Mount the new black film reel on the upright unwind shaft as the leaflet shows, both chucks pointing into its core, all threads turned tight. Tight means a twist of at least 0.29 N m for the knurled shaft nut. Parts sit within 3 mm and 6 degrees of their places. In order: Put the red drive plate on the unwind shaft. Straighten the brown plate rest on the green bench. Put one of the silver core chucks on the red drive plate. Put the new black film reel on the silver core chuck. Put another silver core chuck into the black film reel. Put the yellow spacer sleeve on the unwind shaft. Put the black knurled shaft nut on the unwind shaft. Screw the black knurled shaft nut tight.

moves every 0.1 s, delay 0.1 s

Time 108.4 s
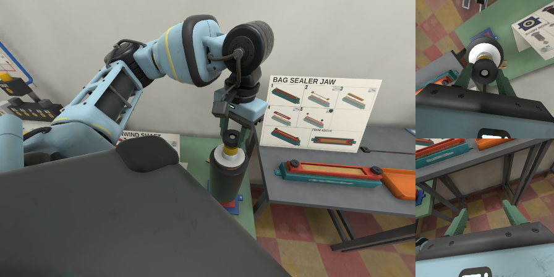C545 R638608212518557580598499479078e589537114 L516569318499600500437500578050e449532351 E546545

L502500501500540499500
L502501501500539499500
L502501501500538499500
L502501501500533499500
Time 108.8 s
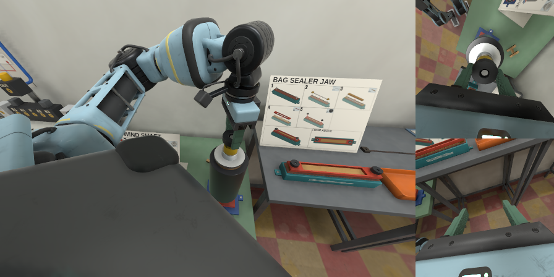C545 R638608212518557580598499479078e589537114 L516569318500600500491500600050e450535352 E546545

L502501501500525499500
L502501501500513499500
hold
hold
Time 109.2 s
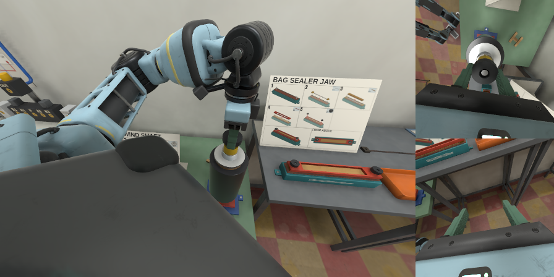C545 R638608212518557580598499479078e589537114 L516569318500600500521500598050e450536352 E546545

L501500500500500500500
hold
hold
hold
L500500500
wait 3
L500500500500500500513
hold
hold
